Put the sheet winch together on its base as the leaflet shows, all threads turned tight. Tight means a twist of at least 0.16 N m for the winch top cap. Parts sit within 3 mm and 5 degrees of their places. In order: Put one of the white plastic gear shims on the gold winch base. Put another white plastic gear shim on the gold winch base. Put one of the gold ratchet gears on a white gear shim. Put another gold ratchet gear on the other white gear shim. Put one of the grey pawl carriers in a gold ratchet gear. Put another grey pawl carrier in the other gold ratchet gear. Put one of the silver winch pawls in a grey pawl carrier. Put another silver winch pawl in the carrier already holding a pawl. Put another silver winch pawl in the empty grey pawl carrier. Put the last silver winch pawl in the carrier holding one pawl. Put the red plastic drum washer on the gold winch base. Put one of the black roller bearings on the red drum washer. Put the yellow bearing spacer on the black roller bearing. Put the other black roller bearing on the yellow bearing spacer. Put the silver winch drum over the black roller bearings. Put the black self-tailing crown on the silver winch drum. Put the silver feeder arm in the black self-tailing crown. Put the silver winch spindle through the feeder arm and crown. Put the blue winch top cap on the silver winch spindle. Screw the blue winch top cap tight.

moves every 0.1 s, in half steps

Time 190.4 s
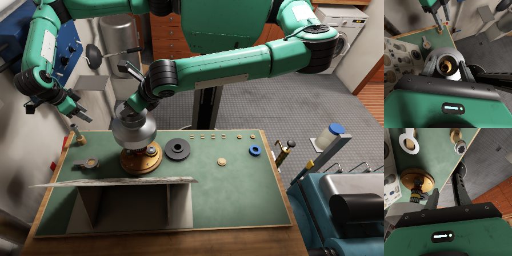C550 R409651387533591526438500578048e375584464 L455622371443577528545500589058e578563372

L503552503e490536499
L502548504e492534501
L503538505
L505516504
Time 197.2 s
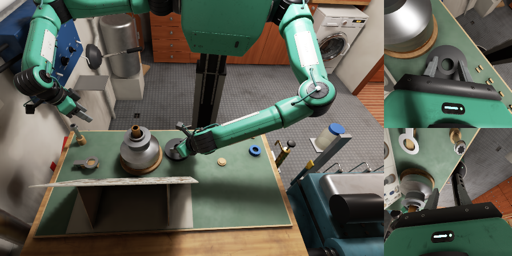C550 R409651388533591526438500578048e375584464 L493687381452577543566500575050e602604374

L502458501
L497434500500498500500e503452487
L493414499500494500500
L487404499500492500500
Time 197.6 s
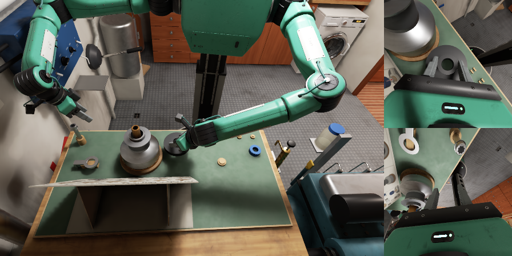C550 R409651388533591526438500578048e375584464 L492674380451577541565500576050e604594372

L484402500500492500500
L484404500500490500500
L484402500500490500500
L483402498500492500500e498438496
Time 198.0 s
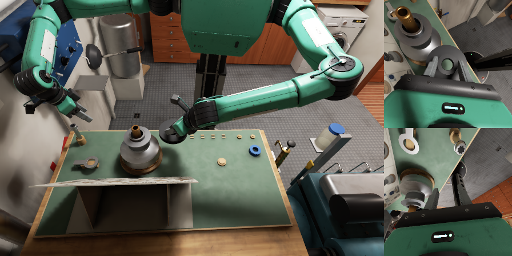C550 R409651388533591526438500578048e375584464 L488652380448577537559500581050e604580370

L480404498502490501500e490440496
L460416494502490501500
L441434488500490500500
L424462481500488500500
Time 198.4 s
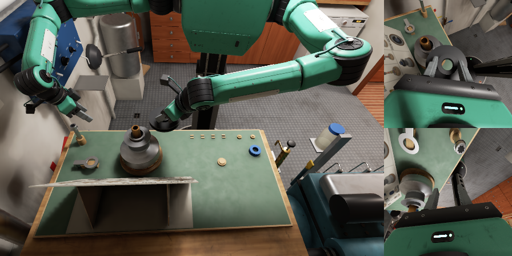C550 R409651388533591526438500578048e375583464 L481636378446577535554500584050e598568369

L412486476499488502500
L409502476499490502500
L419510477499492502500
L445520484499494502500
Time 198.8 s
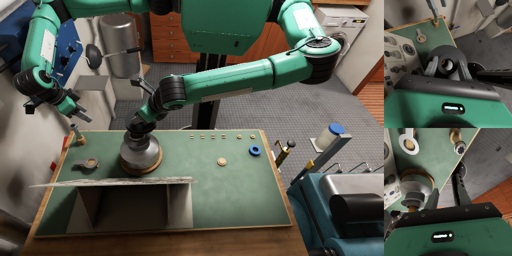C550 R409652387533591526438500578048e375583464 L459634372443577530546499589050e581571371

L475526492
L494518498
hold
hold
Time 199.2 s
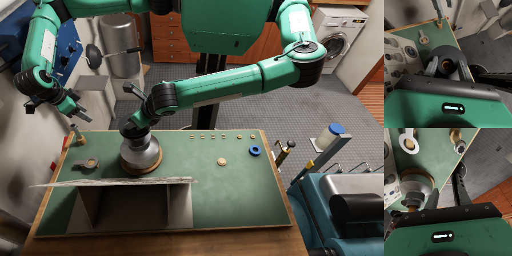C550 R409651388533591526438500578048e375583464 L455638371442576529545500589050e577574372

hold
hold
L503498503
L503504503
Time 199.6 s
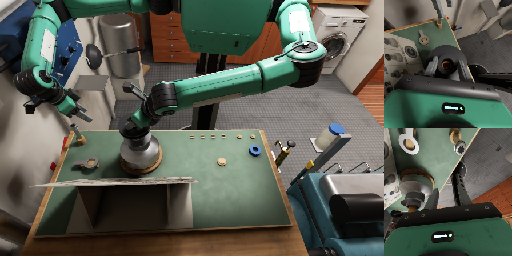C550 R409651388533591526438500578048e375583464 L455638371443577529545500589050e577574372

L503514503
L502518501e487510502
L502514501e490510502
L502510501e493512502
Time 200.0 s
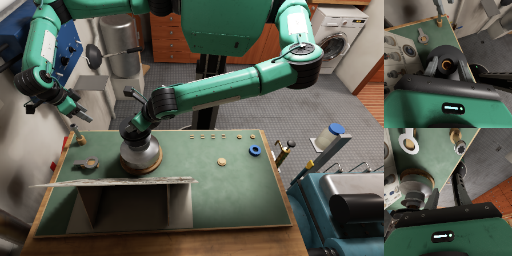C550 R409652388533591526438500578048e375584464 L455642371443577529545500589050e576576372

L504512501
L506516502
L503520503
L503520503
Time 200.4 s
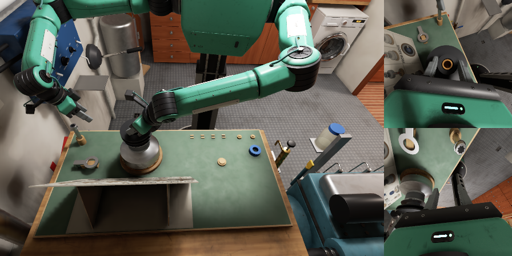C550 R409651388533591526438500578048e375584464 L455646371442577529545500589050e575578372

L503518503
L503518503
L503518503
L503512503
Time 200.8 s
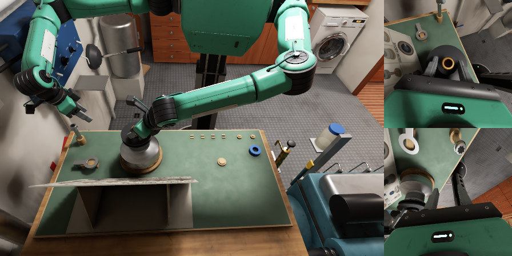C550 R409651388533591526438500578048e375584464 L455651371443577529545500589050e575581372

L503504503
hold
hold
L503502503500500500510
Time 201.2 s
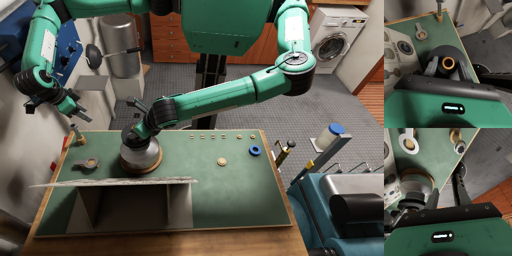C550 R409651388533591526438500578048e375584464 L455651371442576529545500589050e575582372

L503502503500500500509
hold
hold
R502504494501502498520 L507492498
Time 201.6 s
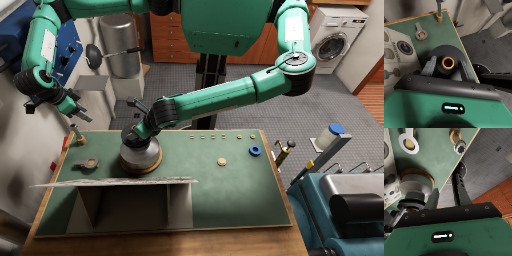C550 R409652387533591526438500578048e375584464 L455652371442576529545500589059e575582372

R503516481504502495500 L517478493
R503532463505502491500 L532466494
R505546443508504488500 L547464501
R507554434511506488500 L561474516
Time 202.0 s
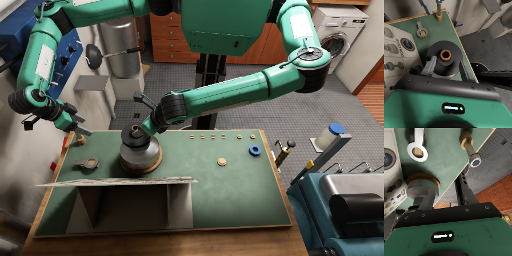C550 R409660377541586530440500580068e378590454 L463645370442576529545500589059e582578371

R505558433511506488500 L573492535
R504558435509506487500 L581506550
R503556436509506487500 L581508553e564474497
R503550444506504490500 L580508554501500498500e561472500
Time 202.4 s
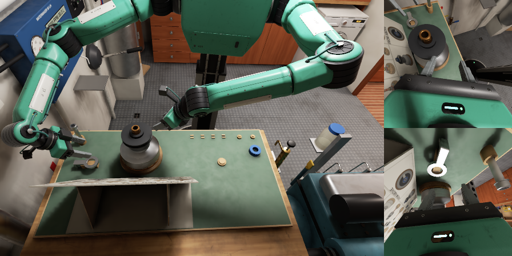C550 R409673362551579535444500583068e388601435 L480646380442576528545501589059e597571369

R503536460504504493500 L581510553e564482503
R503520479 L581512553
R502506494500502500500 L580510551
R504498501500500500500 L567506542
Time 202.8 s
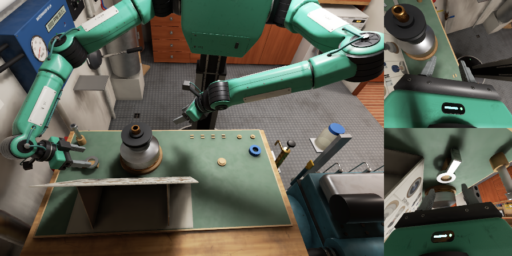C550 R410677358554577535445500584068e394606427 L495649389442577529545500589059e611566370

L549506532
R502498501 L530504521
L513502509
hold
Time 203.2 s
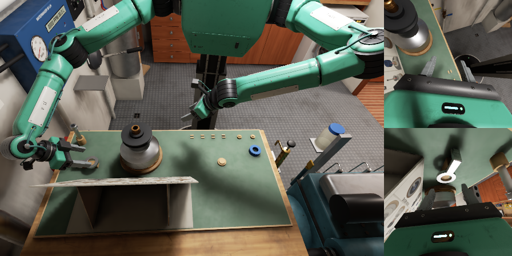C550 R410677358554576535445500584068e394606427 L502650394443577529545500589059e616564371

hold
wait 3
R503496503
hold
hold
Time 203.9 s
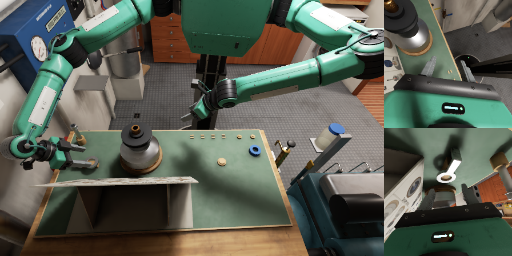C550 R410677358554577535445500583068e394606427 L502650394443577529545500589059e616564371

R506510505
R512524508500502500500
R513530509
R512528508
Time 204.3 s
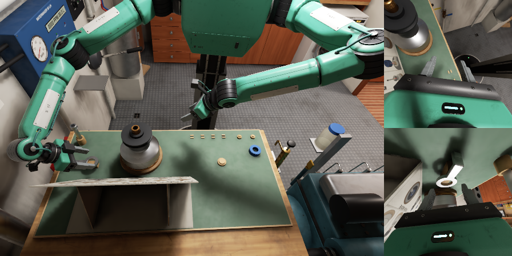C550 R411683359554576535446500584068e395608427 L502650394443577529545500589059e616564371

R509526505
R505520504
R503508503
R503500503
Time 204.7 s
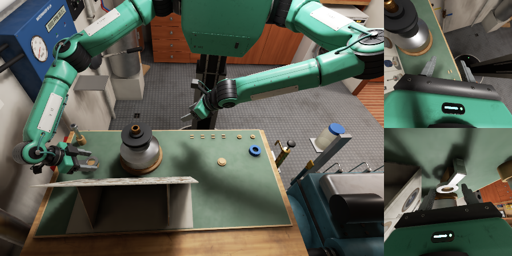C550 R412687359554576535446500584068e396610427 L502650394443577529545500589059e616564371

R503498503499502502475
hold
R502496501500500500500
R503496503
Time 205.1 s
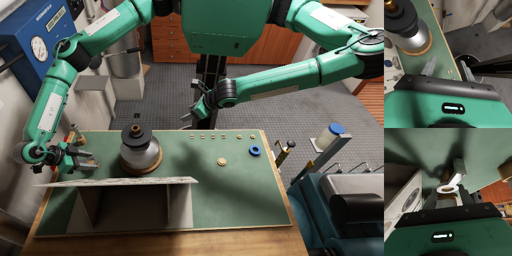C550 R412687359554577535446500584053e396610427 L502650394443577529545500589059e616564371

R503492503
R503476503
R503456503e493478499
R512430505
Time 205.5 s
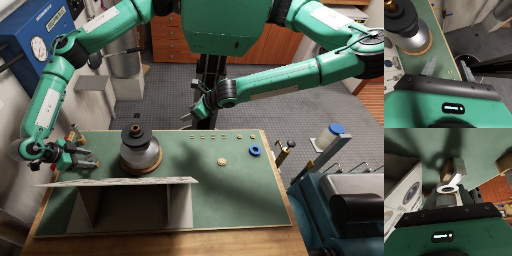C550 R412681359554577535446500584053e394608428 L502650394443577529545500589059e616564371

R517410507
R523402510
R528400511
R529398509500498500500
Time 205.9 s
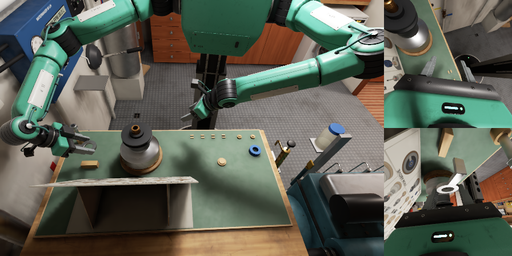C550 R417660361554577534446500584053e388599434 L502650394443577529545500589059e616564371

R529400509
R538402512
R548408515
R565430520501498498500
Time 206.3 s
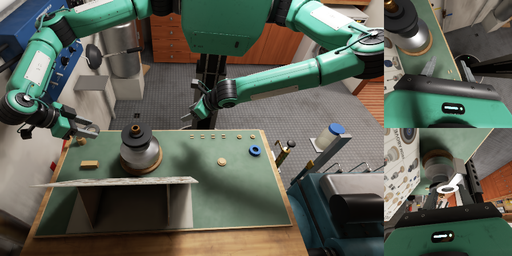C550 R426640363553577535445500584053e385593437 L502650394443577529545500589059e616564371

R584456526e498490499
R594478526e501496496
R598494527
R598506527
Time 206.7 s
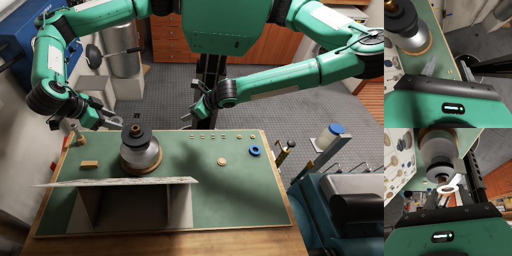C550 R447636369553577536445500583053e384592437 L502650394443577529545500589059e616564371

R590514525
R566522518
R543524511
R519514506
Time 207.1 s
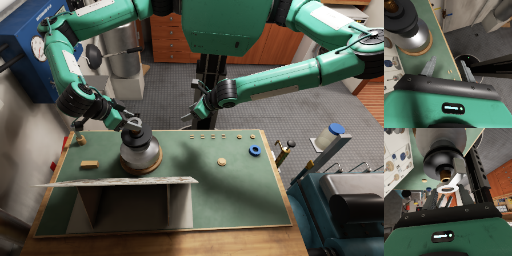C550 R459641372554576536445500583053e386595436 L502650394443577529545500589059e616564371

hold
hold
hold
R504506501
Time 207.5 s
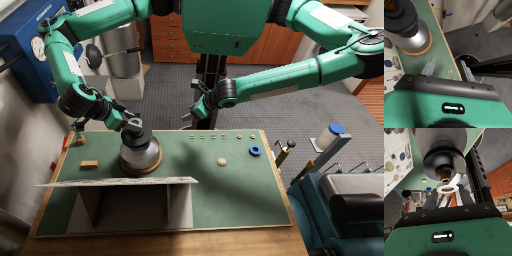C550 R459641372554576536445500583053e386596436 L502650394443577529545500589059e616564371

R503516500499502502500
R503518500
R502512501
R502510501
